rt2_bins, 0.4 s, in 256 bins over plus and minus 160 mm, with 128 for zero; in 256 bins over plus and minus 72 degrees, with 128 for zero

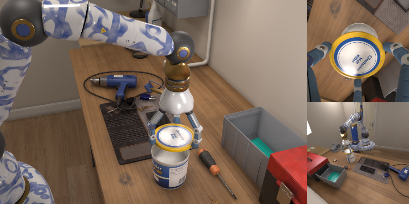R 4 -480 176, 0 0 -100, 7 -100 0, 111, tips 0 -66 147, 56 31 146, -53 30 146. Camera -619 -220 700, 81 -26 -53, -31 -95 0

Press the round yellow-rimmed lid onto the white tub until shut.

0 134 129 98 132 123 128 83 128 128 128 128 128 128 128 128 128
